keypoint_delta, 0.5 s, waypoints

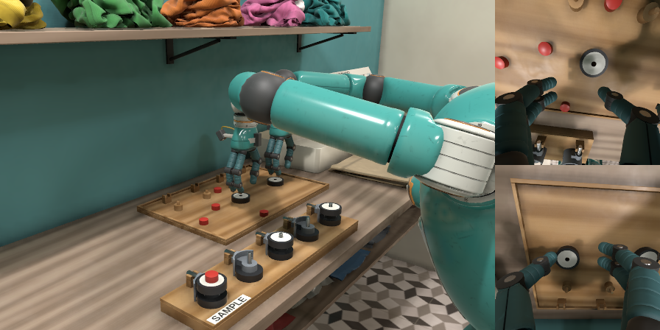R 98 394 1244, 0 100 -3, -54 -2 -84, 58, tips 0 -38 146, 12 37 147, -12 37 147. L -3 394 1107, 0 100 -2, 54 2 84, 58, tips 0 38 145, 12 -37 147, -12 -37 147. Base. Camera 468, 0 30 95, 100 -1 0

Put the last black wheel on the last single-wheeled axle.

R488507534501499508496500500t500500500i500501500m500500500 L490507539500499505495499498t500500500i500499500m500500500 B500500500
